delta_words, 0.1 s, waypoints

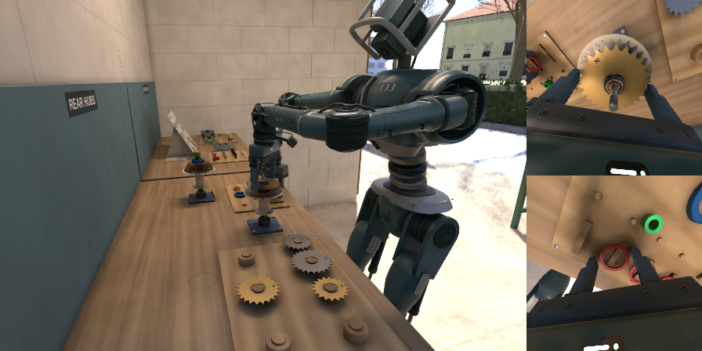R 30 434 1141, 0 100 0, -85 0 52, 56. L -5 304 909, -5 100 3, -46 1 -89, 104. Base. Camera 453, -1 30 95, 100 2 0

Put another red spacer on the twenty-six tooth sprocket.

R down 1 ccw 1 close 40 L right 2 down 2 tipright 1 close 10 B500500500
